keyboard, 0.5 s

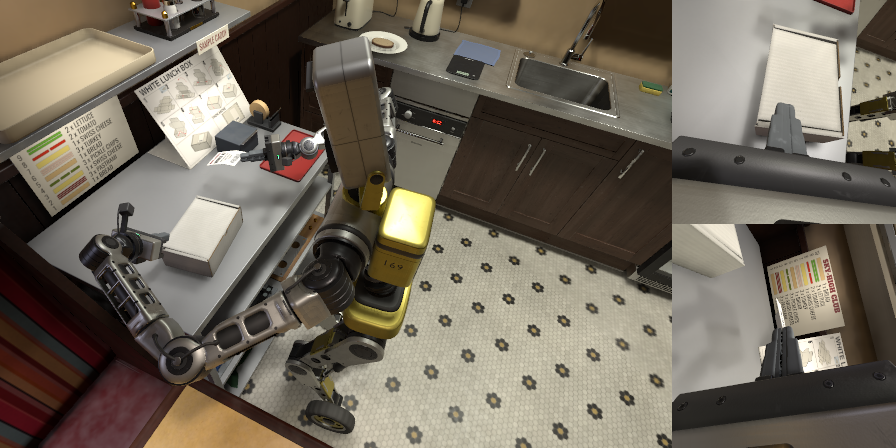R -225 789 947, -98 11 -18, -12 -99 5, 0. L -381 796 613, 22 64 73, 96 0 -29, 0. Base. Camera 938, 7 75 66, 100 -9 0

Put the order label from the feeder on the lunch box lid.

R> a23 f6 s148 i1 q3 j1 x1
